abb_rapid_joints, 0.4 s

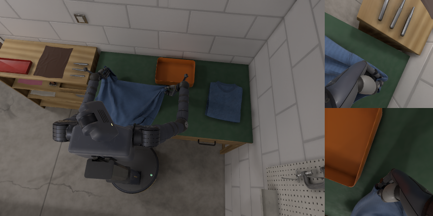R joints 26 34 -16 66 70 -79 103, 578 -290 921, 29 89 -34, -11 -32 -94, 0, tips 10 49 121, 22 48 125, 3 52 128, -13 47 122, -27 49 110. L joints 28 8 -9 67 11 -51 153, 722 223 931, 90 -36 -24, 9 -38 92, 0, tips 17 -46 123, 22 -56 127, 4 -46 125, -13 -47 121, -27 -49 110. Torso joints 850. Base. Camera -160 -303 2361, 36 2 -93, 6 -100 0
T_ROB_R: MoveAbsJ [26.3,34.3,-15.7,66.3,69.6,-79.3,103.2], vmax, fine, tool0;
T_ROB_R: g_MoveTo 0.0;
T_ROB_R: Set_thumb [10.5,49.3,121.0];
T_ROB_R: Set_index [21.9,47.6,124.8];
T_ROB_R: Set_middle [2.8,52.3,127.9];
T_ROB_R: Set_ring [-12.8,47.2,122.2];
T_ROB_R: Set_little [-27.1,49.1,109.5];
T_ROB_L: MoveAbsJ [27.9,7.8,-9.5,66.7,10.7,-51.5,152.9], vmax, fine, tool0;
T_ROB_L: g_MoveTo 0.0;
T_ROB_L: Set_thumb [16.9,-46.0,122.5];
T_ROB_L: Set_index [22.5,-56.0,127.3];
T_ROB_L: Set_middle [3.8,-46.0,124.9];
T_ROB_L: Set_ring [-12.9,-46.9,121.4];
T_ROB_L: Set_little [-27.1,-48.8,109.6];
Set_torso [850.4];
Set_base [0.0,0.0,0.0];

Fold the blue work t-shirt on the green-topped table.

T_ROB_R: MoveAbsJ [26.2,34.4,-15.7,66.5,69.6,-79.3,103.2], vmax, fine, tool0;
T_ROB_R: g_MoveTo 0.3;
T_ROB_R: Set_thumb [20.8,83.0,99.0];
T_ROB_R: Set_index [17.2,23.5,111.1];
T_ROB_R: Set_middle [5.8,34.4,118.0];
T_ROB_R: Set_ring [-12.8,47.4,122.0];
T_ROB_R: Set_little [-27.5,49.5,109.5];
T_ROB_L: MoveAbsJ [27.8,7.8,-9.5,66.9,10.7,-51.5,152.9], vmax, fine, tool0;
T_ROB_L: Set_thumb [22.1,-82.8,97.1];
T_ROB_L: Set_index [17.9,-22.9,110.9];
T_ROB_L: Set_middle [5.5,-34.3,117.4];
T_ROB_L: Set_ring [-12.9,-47.0,121.5];
Set_base [-0.1,0.0,0.0];
